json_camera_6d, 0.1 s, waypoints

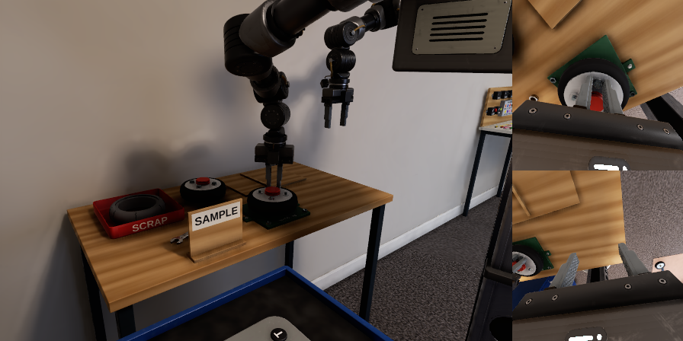R 278 -165 1145, -1 95 30, 80 -17 57, 70. L 53 42 991, -1 95 30, 99 6 -16, 19. Base. Camera 1255, 1 -95 -30
{"right": {"position": [0.278, -0.165, 1.145], "rotation": [-0.595, -0.250, 0.764, 0.803, -0.173, 0.570], "gripper": 0.070}, "left": {"position": [0.053, 0.042, 0.991], "rotation": [0.172, -0.298, 0.939, 0.985, 0.062, -0.160], "gripper": 0.019}, "base": [0.000, 0.000, 0.000]}

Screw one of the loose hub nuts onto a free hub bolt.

{"right": {"position": [0.277, -0.165, 1.145], "rotation": [-0.593, -0.259, 0.763, 0.805, -0.172, 0.567], "gripper": 0.070}, "left": {"position": [0.052, 0.042, 0.990], "rotation": [-0.318, -0.291, 0.902, 0.948, -0.086, 0.307], "gripper": 0.010}, "base": [0.000, 0.000, -0.001]}
